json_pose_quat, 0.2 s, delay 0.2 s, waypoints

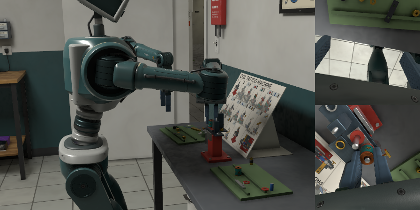R 434 -37 986, 0 2 -100, -93 37 0, 19. L 314 252 990, -1 0 -100, -1 -100 0, 110. Base. Camera -25 -1442 1379, 17 96 -22, 98 -18 -3
{"right": {"position": [0.434, -0.037, 0.986], "rotation": [0.008, -0.560, 0.828, 0.008], "gripper": 0.019}, "left": {"position": [0.314, 0.252, 0.990], "rotation": [0.001, 1.000, -0.005, -0.004], "gripper": 0.110}, "base": [0.000, 0.000, 0.000]}

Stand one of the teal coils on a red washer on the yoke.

{"right": {"gripper": 0.029}, "left": {"position": [0.314, 0.251, 0.990], "rotation": [0.000, 1.000, 0.000, 0.000]}}
